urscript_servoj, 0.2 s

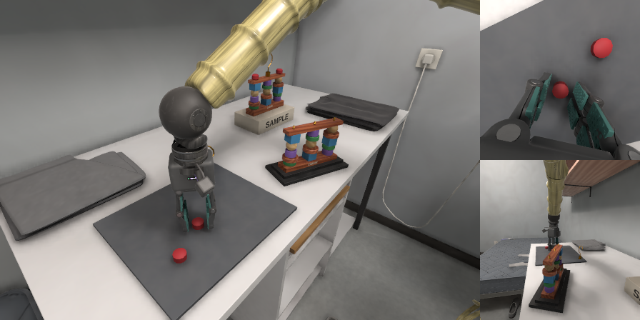R joints 108 9 52 92 -69 -57 -59, 733 99 816, -1 0 -100, 77 63 -1, 39. Torso joints 612. Camera 457 412 1204, 41 -75 -52, -87 -49 1
servoj([1.8912, 0.1573, 0.9144, 1.6087, -1.2034, -0.9910, -1.0280])
rq_move(165)
set_torso([0.612])

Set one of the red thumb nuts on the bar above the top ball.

servoj([1.8886, 0.1544, 0.9112, 1.6082, -1.2069, -0.9858, -1.0257])
